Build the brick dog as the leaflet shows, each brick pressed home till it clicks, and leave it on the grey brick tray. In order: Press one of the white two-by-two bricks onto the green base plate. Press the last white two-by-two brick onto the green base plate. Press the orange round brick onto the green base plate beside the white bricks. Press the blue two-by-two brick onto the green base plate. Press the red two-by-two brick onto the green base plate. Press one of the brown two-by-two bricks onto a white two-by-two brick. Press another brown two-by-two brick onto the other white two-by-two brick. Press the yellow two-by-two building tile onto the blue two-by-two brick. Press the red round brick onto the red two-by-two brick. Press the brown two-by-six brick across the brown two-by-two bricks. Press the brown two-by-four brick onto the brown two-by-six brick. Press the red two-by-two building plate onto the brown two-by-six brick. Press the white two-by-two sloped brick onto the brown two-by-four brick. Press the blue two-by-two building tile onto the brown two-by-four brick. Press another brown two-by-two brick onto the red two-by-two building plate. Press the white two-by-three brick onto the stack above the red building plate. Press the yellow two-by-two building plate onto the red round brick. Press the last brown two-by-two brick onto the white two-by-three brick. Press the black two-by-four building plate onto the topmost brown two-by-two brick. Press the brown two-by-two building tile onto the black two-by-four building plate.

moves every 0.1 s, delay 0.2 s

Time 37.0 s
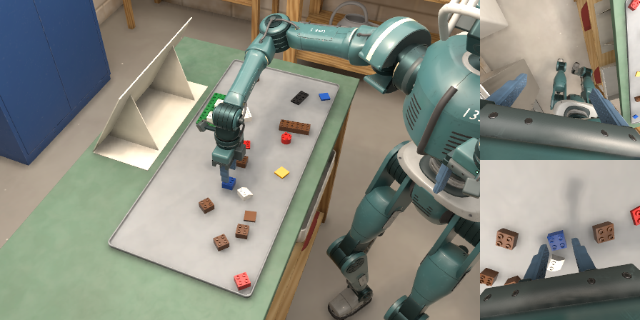C547 R494761471500600500536499593042e527687536 L600674374500600501444499583110e670622346

hold
hold
R501505501
R501511501
R500513501500501500500
R500511501
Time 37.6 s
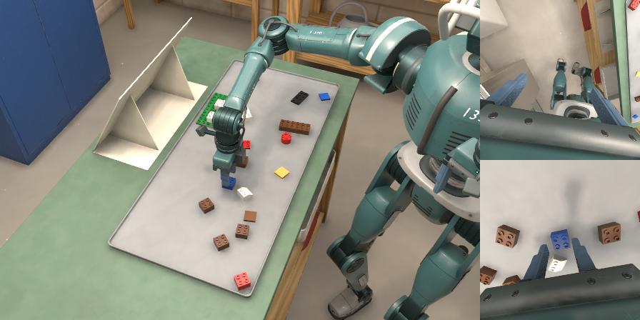C547 R494763470500600500534500594042e526688535 L600674374500600501444499583110e670622346

R500509500
R500506499
R500503500
hold
hold
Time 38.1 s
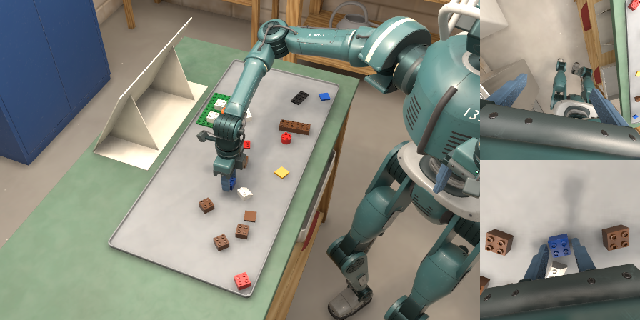C547 R494768470500600500535500594042e526690534 L600674374500600501444499583110e670622346

R500500500500500500460
hold
hold
hold
hold
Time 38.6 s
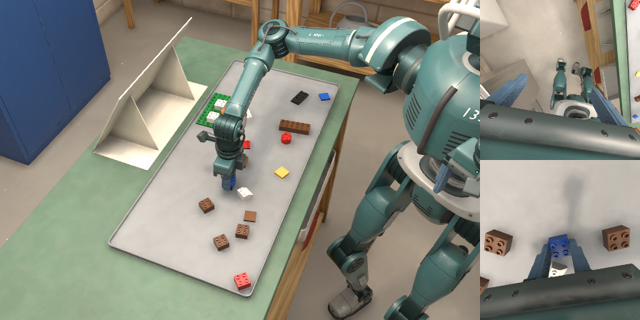C547 R494768470500600500535500594032e526690534 L600674374500600501444499583110e670622346

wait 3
R500489501
R500477505
R501470518
R502471534500500500500
R502480547
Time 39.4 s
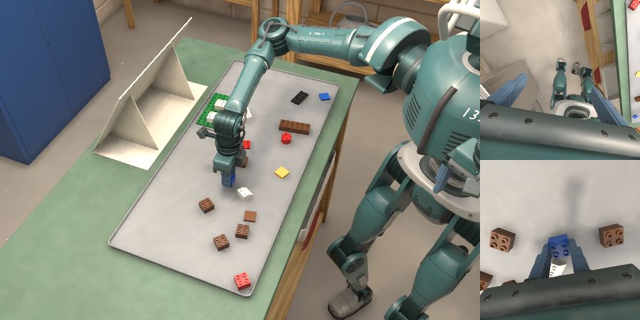C547 R494764471500600500535500594031e526689535 L600674374500600501444499583110e670622346

R502492553
R502500555
R502502554
R502502555
R503501556
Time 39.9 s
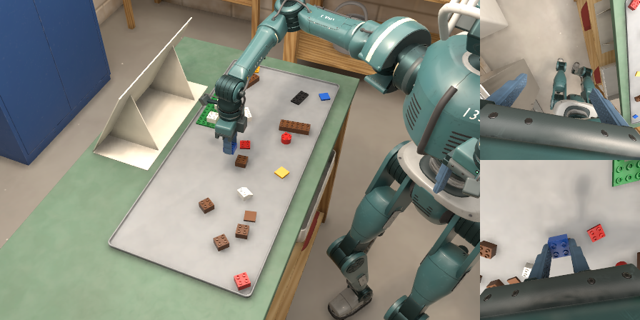C547 R495755495500600500535500594031e539679553 L600674374500600501444499583110e670622346

R503501556501501500500
R503502556
R502502556
R502502555500500499500e520490510
R502502556e517494508
